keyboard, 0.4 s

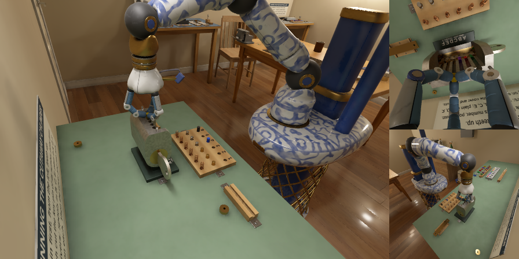R -110 345 539, 0 100 1, -27 1 -96, 6, tips 0 -11 131, 10 5 131, -10 5 131. Base. Camera 514, 4 58 82, 100 -7 0

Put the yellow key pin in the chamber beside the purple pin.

> d1 f4 z4 thumb 0 -7 4 index 9 7 6 middle -9 4 6
